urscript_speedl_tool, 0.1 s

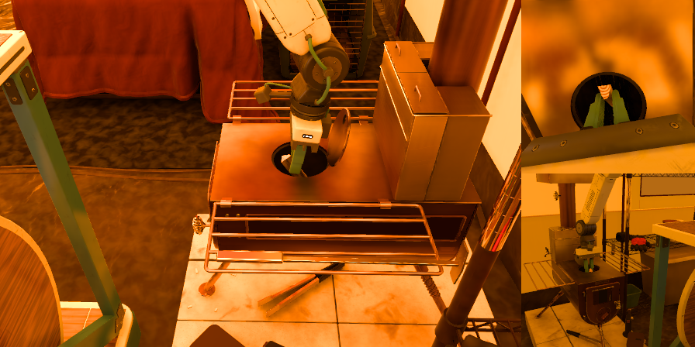R 56 560 683, -15 99 0, 3 0 100, 15. Camera 1087, -1 65 76, 100 2 0

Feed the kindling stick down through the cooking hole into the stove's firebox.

speedl(in_tool([0.002, 0.007, 0.087, -0.02, -0.05, 0.00]), a=5)
rq_move(255)
